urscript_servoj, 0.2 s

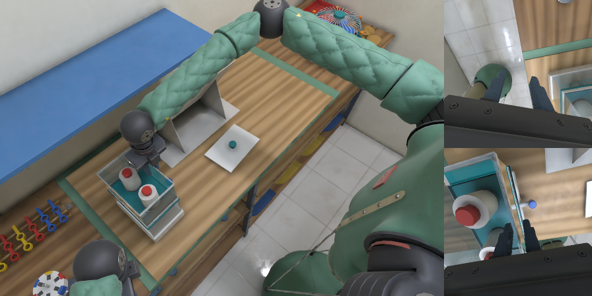R joints 95 11 -102 93 -87 77 -92, 729 178 224, 1 2 -100, -11 -99 -2, 20. L joints 108 85 -114 130 87 -84 -77, 538 458 249, 0 0 -100, 84 -54 0, 43. Torso joints 774. Base. Camera 278 432 1021, 33 -46 -82, -82 -57 0
servoj([1.6497, 0.1914, -1.7862, 1.6270, -1.5171, 1.3421, -1.6095]) # right
rq_move(209) # right
servoj([1.8818, 1.4869, -1.9842, 2.2774, 1.5159, -1.4706, -1.3476]) # left
rq_move(154) # left
set_torso([0.774])
set_base([0.000, 0.000, 0.0000])

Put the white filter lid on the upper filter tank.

servoj([1.6516, 0.1926, -1.7843, 1.6292, -1.5157, 1.3430, -1.6084]) # right
servoj([1.8825, 1.4887, -1.9838, 2.2795, 1.5154, -1.4712, -1.3472]) # left
